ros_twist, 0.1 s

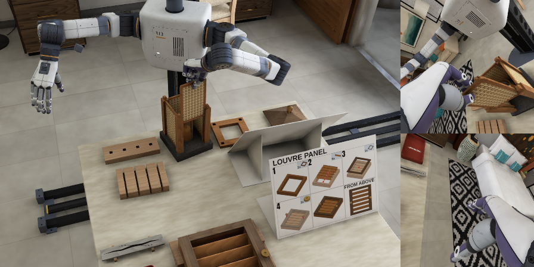R 668 -273 1132, 0 0 -100, 100 0 0, 96, tips 15 -12 123, 21 106 124, 4 106 125, -13 107 122, -28 104 102. L 458 174 1121, 12 -26 -96, 74 67 -9, 0, tips 16 -38 124, 25 -53 126, 6 -53 125, -10 -43 56, -22 -42 51. Base. Camera 1735 462 2125, -71 -14 -69, -21 98 2

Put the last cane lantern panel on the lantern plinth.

right_twist: {linear: {x: 0.000, y: 0.000, z: 0.000}, angular: {x: 0.00, y: 0.00, z: 0.00}}
right_gripper: {position: 0.096}
right_thumb: {thumb_x: 0.000, thumb_y: 0.000, thumb_z: 0.000}
right_index: {index_x: 0.000, index_y: 0.000, index_z: 0.000}
right_middle: {middle_x: 0.000, middle_y: 0.000, middle_z: 0.000}
right_ring: {ring_x: 0.000, ring_y: 0.000, ring_z: 0.000}
right_little: {little_x: 0.000, little_y: 0.000, little_z: 0.000}
left_twist: {linear: {x: 0.001, y: -0.002, z: -0.217}, angular: {x: 0.00, y: 0.00, z: 0.00}}
left_gripper: {position: 0.000}
left_thumb: {thumb_x: 0.000, thumb_y: 0.000, thumb_z: 0.000}
left_index: {index_x: 0.000, index_y: 0.000, index_z: 0.000}
left_middle: {middle_x: 0.000, middle_y: 0.000, middle_z: 0.000}
left_ring: {ring_x: 0.000, ring_y: 0.000, ring_z: 0.000}
left_little: {little_x: 0.000, little_y: 0.000, little_z: 0.000}
cmd_vel: {linear: {x: 0.000, y: 0.000}, angular: {z: 0.00}}
